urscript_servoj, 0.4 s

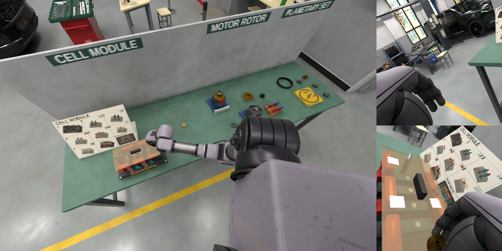R joints -5 16 94 9 -52 13, 454 -379 953, 0 2 -100, 99 -17 -1, 21, tips 15 30 124, 22 65 125, 5 66 125, -12 42 56, -28 40 51. L joints -57 8 135 -1 -23 18, 229 276 1057, 30 -14 -94, -95 -10 -29, 42, tips 15 -18 124, 23 -75 125, 5 -75 125, -13 -76 122, -34 -76 109. Torso joints 689. Base. Camera 173 -66 1787, 10 -51 -86, -98 -19 0
servoj([-0.0922, 0.2746, 1.6384, 0.1528, -0.9145, 0.2353]) # right
rq_move(200) # right
set_thumb([0.015, 0.030, 0.124]) # right
set_index([0.022, 0.065, 0.125]) # right
set_middle([0.005, 0.066, 0.125]) # right
set_ring([-0.012, 0.042, 0.056]) # right
set_little([-0.028, 0.040, 0.051]) # right
servoj([-0.9993, 0.1451, 2.3495, -0.0134, -0.3989, 0.3089]) # left
rq_move(144) # left
set_thumb([0.015, -0.018, 0.124]) # left
set_index([0.023, -0.075, 0.125]) # left
set_middle([0.005, -0.075, 0.125]) # left
set_ring([-0.013, -0.076, 0.122]) # left
set_little([-0.034, -0.076, 0.109]) # left
set_torso([0.689])
set_base([0.000, 0.000, 0.0000])

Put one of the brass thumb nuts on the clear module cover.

servoj([0.0357, 0.0558, 1.4546, -0.5347, -1.2100, 1.1995]) # right
rq_move(240) # right
set_thumb([0.017, 0.047, 0.118]) # right
set_index([0.021, 0.055, 0.122]) # right
set_middle([0.005, 0.056, 0.122]) # right
set_ring([-0.012, 0.043, 0.055]) # right
set_little([-0.028, 0.041, 0.051]) # right
servoj([-1.0003, 0.1415, 2.3504, -0.0068, -0.3987, 0.3004]) # left
rq_move(143) # left
set_middle([0.005, -0.074, 0.125]) # left
set_base([0.000, 0.000, -0.0002])
